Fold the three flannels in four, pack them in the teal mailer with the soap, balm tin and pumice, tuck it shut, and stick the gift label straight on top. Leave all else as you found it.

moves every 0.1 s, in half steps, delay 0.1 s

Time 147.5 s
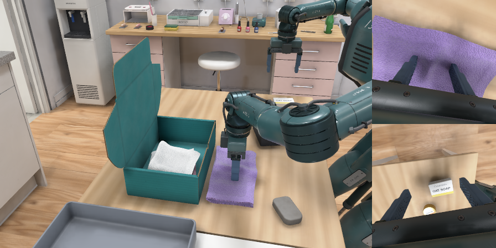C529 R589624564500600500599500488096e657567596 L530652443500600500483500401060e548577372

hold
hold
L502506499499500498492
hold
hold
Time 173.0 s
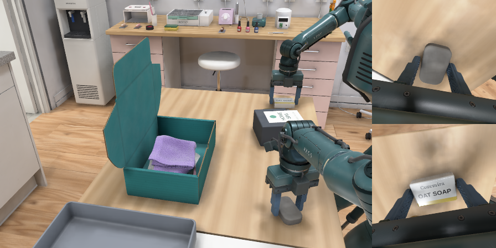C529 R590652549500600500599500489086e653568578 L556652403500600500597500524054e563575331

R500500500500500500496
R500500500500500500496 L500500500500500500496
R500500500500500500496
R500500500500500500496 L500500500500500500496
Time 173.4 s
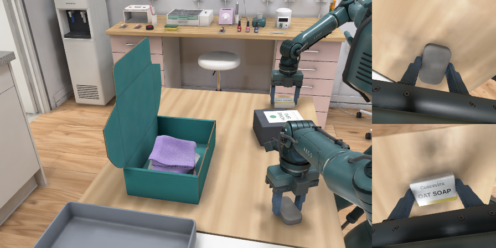C529 R590652549500600500599500489078e653568578 L556652403500600500597500524048e563575331

hold
R500500500500500500496 L500500500500500500496
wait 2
R500482500 L500484500
R500462500 L500468500
R500450500 L500458500
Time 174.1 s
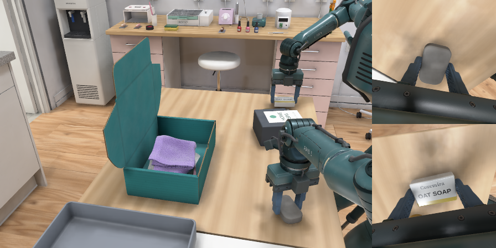C529 R590649549500600500599500489077e654568578 L556649403500600500597500524048e563574331

R500448500 L500456500
R500450500 L500460500
R500456500 L500464500
R494464497 L498470501500498500500
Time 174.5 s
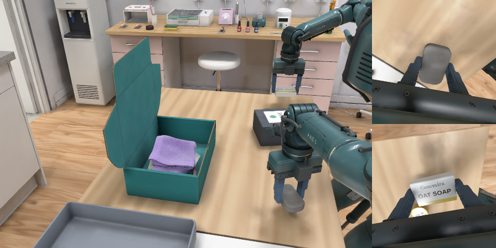C529 R590639549500600500599500490077e658569577 L556641403500600500597500524048e564571330

R484468491 L495476503500496500500
R469470485 L491478505502494499500
R454470480500502500500 L487478505502490499500
R442470473500504500500 L484478504500488500500
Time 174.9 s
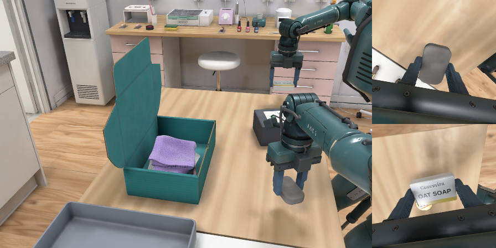C529 R586632546500600500599500489077e655567578 L555635404500600500596500527048e564569329

R433470466 L482480508500486500500
R426474461500502500500 L478480510500484500500
R422476458500504500500 L475482509500482500500
R419478456 L472482511500480500500
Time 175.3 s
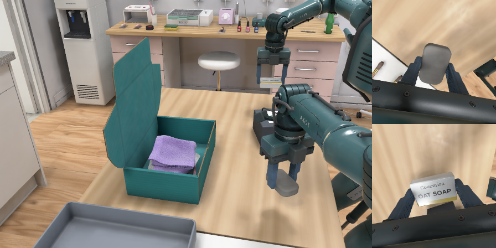C529 R571626539501600500599499487077e636560580 L551631405500600500593500538048e563568331

R415478453499502503500 L472482511500478500500
R417482452499504503500 L472484511500476500500
R421486452 L470484512500476500500e484490513
R428490453500502500500 L468486513501476502500e484486516
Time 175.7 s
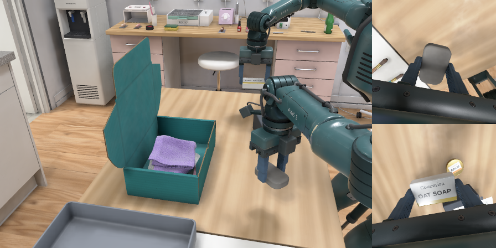C529 R553622529500600500599500484077e614554575 L545627408500600500585500553048e559567333

R434494454500502500500 L468488513501476502500e485492515
R441498455 L469490510500478500500
R444498453499502503500 L471490509500478500500
R446500452 L472490511500478500500
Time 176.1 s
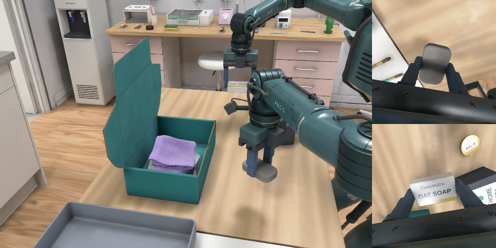C529 R539621519501600500599499483077e597552567 L538625410500600500575500566048e556565337

R444500449500502500500e443492454 L473492513500478500500
R443500447500502500500 L474496510500480500500
R442500445 L477498508501484502500
R443502442498502501500 L487498505501490502500
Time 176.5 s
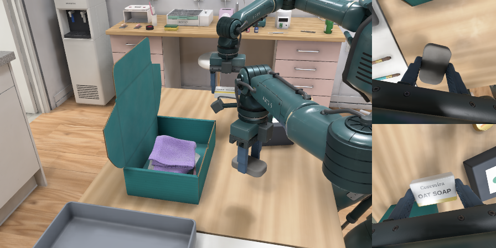C529 R527621508501600500598500481077e584551557 L532623412500600500564500577048e553565340

R443502442 L496500502500496500500
R446502443500502500500
R448502444501502502500
R451502445501502502500
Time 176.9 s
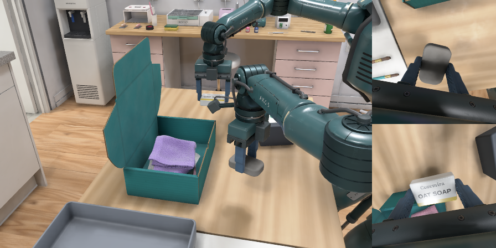C529 R515622495501600500598499480077e573553544 L531623413500600500561500579048e552565341

R452502446
R455502447
R458504448500502500500
R462502452
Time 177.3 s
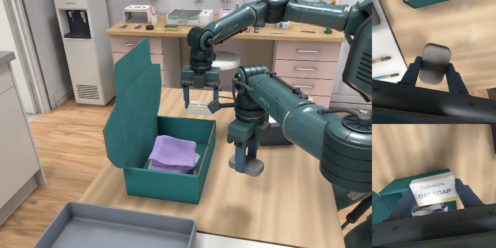C529 R505622484500600500598500479077e566555530 L531623413500600500561500579048e552565341

R467504457
R470502462
R474502466
R487502480
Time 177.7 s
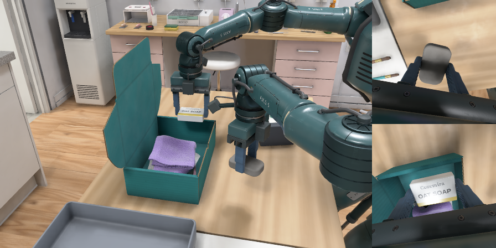C529 R498623474501600500598500478077e561558516 L531623413500600500561500579048e553565341

R496502493
hold
hold
R500518500500502500500
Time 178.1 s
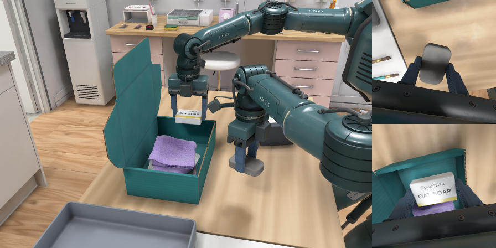C529 R497623473500600500598500479077e561559512 L531623413500600500561500579048e553565341

R501538502
R503550501
R503552501
R503552501
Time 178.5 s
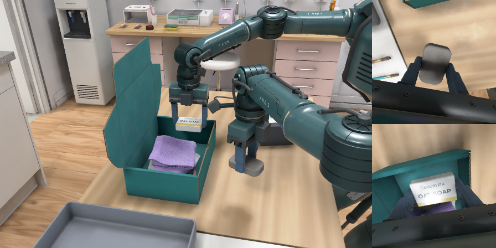C529 R497631473500600500597500478077e560563512 L531623413500600500561500579048e553565341

R503552501
R503548501
R503544501
R500538500
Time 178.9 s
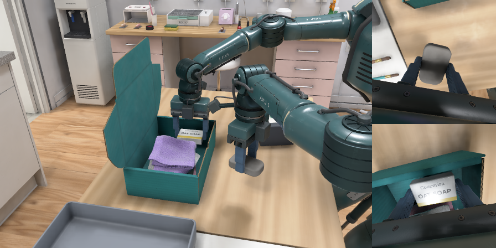C529 R498642473500600500597500478077e560569511 L531623413500600500561500579048e553565341

R500530500
R500524500
R500518500
R502514499
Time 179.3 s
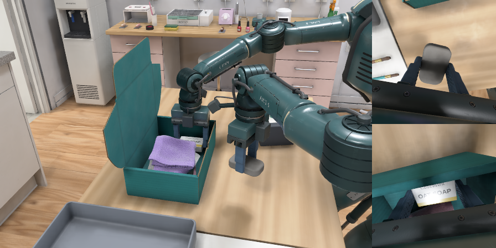C529 R498649473500600500597500478077e561573509 L531623413500600500561500579048e553565341

R500510500
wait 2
R500500500
hold
R500500500500500500510
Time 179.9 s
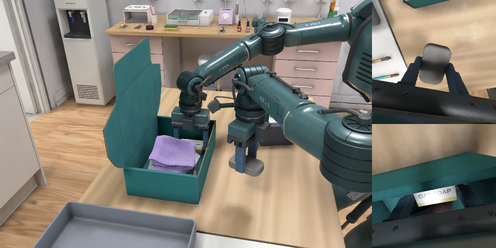C529 R498651473500600500597500478077e561575509 L531623413500600500561500579048e553565341

R500500500500500500508
hold
hold
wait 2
R500484500
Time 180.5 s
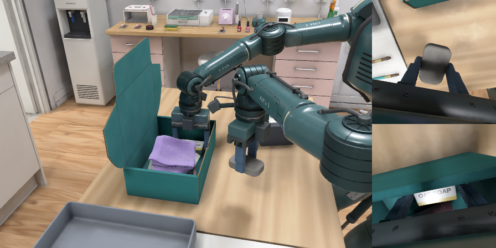C529 R498651473500600500597500478085e561575509 L531623413500600500561500579048e553565341

R500466500
R500454500
R502452499
R500450500
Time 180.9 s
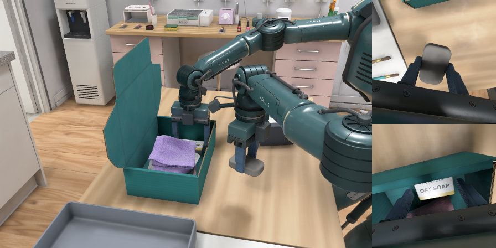C529 R498645473500600500597500478085e561571510 L531623413500600500561500579048e553565341

R500450500
R500452500
R500452500
R500456500e501470502
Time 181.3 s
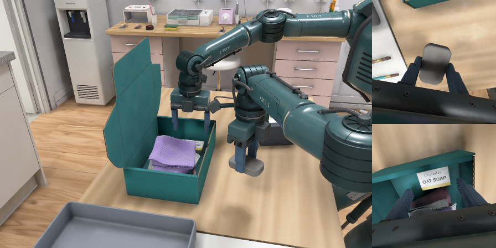C529 R498634473500600500597500478085e561565512 L531623413500600500561500579048e553565341

R500462500
R500470500
R501478502
R506484506500496500500
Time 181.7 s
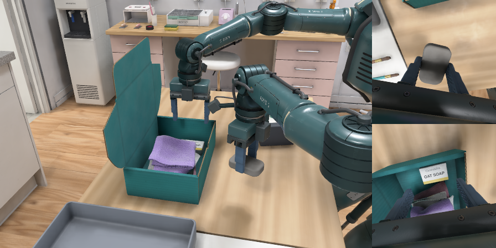C529 R498625473500600500597500478085e561559513 L531623413500600500561500579048e553565341

R510488510500494500497
R518490520499490503500
R526492527499486503500
R535492538502480504500 L499498503
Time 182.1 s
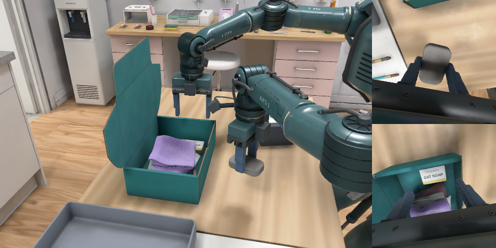C529 R500623475499600500598501482082e562557518 L531623413500600500561500579048e553565341

R542492543502476504500 L497498506500498500500
R548492549502474504500 L494500510
R552492553502472504497 L492500514500498500500
R556494556500470504500 L488498520500496500500
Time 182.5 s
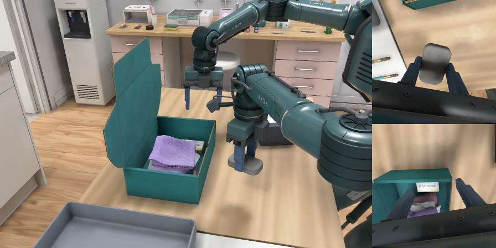C529 R509621484496600501600504499082e567553533 L530623414500600500560500580048e552565342

R557494558500466504500 L487498526500494500500
R559496557502466504500 L484498529500494500500
R559498557502466504500 L482500533500494500500
R557498553502466504500e555490559 L479498537500492500500
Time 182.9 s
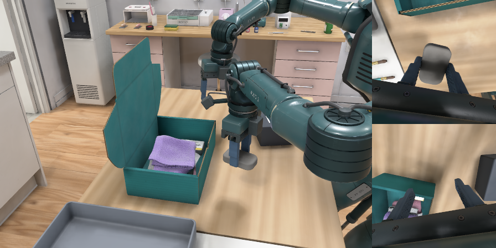C529 R521620497492600500597508523079e577551549 L527623419500600500558500582048e548565347

R557498549502466504496 L478498539501490502500
R553498542503468505500 L475498541501490502500
R549500539503470505500 L474498544500490500500
R546502534504470503500 L473498547500490500500
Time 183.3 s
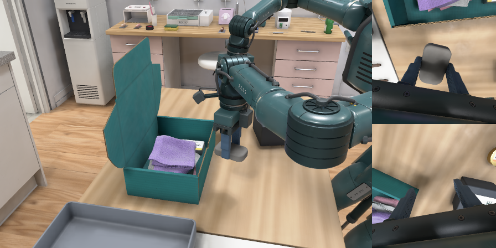C529 R533620507488599499588511546075e590550562 L523623427500600500552500585048e543565355

R543504529504470503500 L473498547501490502500e480494546
R542508527505468504500 L472498548501490502500e481494549
R545512528505468504500 L471496550500490500500e482496554
R547518527505466504500 L471498550500490500500e484498554
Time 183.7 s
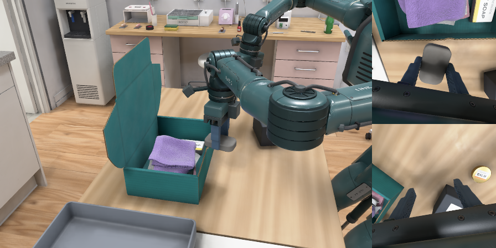C529 R543620514486599498574512566075e601552569 L517622437500600500545500589048e539564365

R547522527506466506500 L471498550501488502500
R546524525507466505500 L471498550501488502500
R545524523507466505497 L472496552500490500500
R544526521507466505500 L471498550500490500500
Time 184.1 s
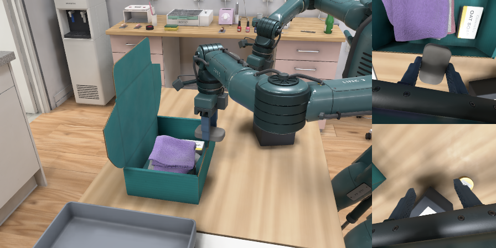C529 R553625519482598498555512583075e612555575 L510622448500600500538500593048e536564377

R544528521507468505500 L473498549500490500500
R542528518507468505500 L473498547501490502500
R539528517506470506500 L475496546501490502500
R534528516505472504500 L474496544501490502500
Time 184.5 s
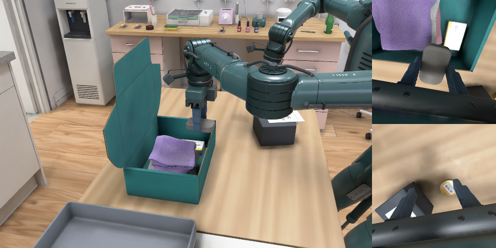C529 R562630524478598498532509594072e624560578 L504621459500600500531500595048e534565390

R532526512506474503500 L475498541500490500500
R528524510506476503500 L477500538500492500500
R523518508505480504500 L482498533500494500500
R514512504 L488498520501496502500
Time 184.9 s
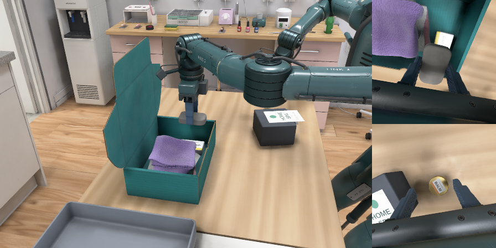C529 R569636527475597497512506599072e634563580 L499621468500600500524500597048e535565402

R505504502
R500500500500500500500
hold
L500502500
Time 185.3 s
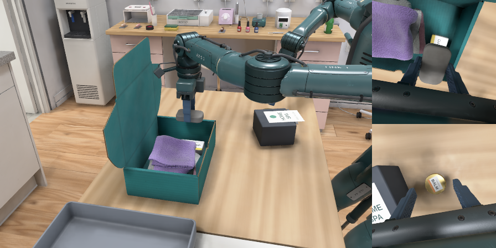C529 R571638527474597497508505600072e637564580 L498621471500600500522500598048e536565406

R500508500 L501516502
R500518500 L501534502
R500524500 L501544502
R500524500500500500497 L502548504e501518506
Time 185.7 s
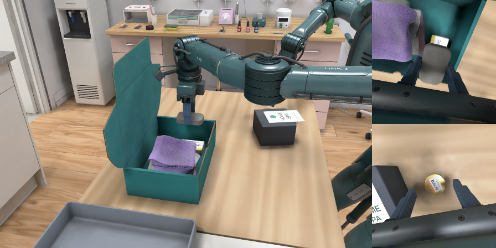C529 R571639527474597497508505600072e636564580 L498624471500600500522500598048e536567406

R502524499500500500497 L502546504
R502524499 L502546504
R500524500 L501544502
R500522500 L501540502
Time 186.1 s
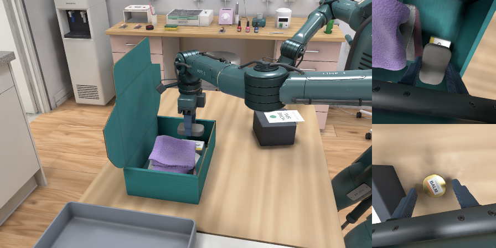C529 R571645527474597497508505600069e634566580 L498636472500600500522500598048e537573408

R500520500 L501534502
R500518500 L501528502
R500514500 L500522500
R500510500 L499516498
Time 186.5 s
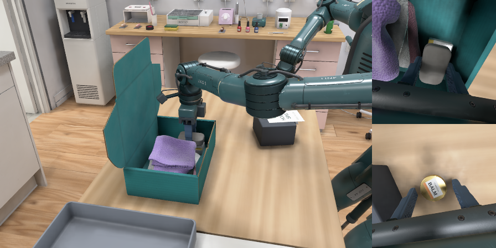C529 R571649527474597497508505600069e632567580 L498642472500600500522500598048e537576408

R500510500 L500510500
R500508500 L500508500
hold
hold
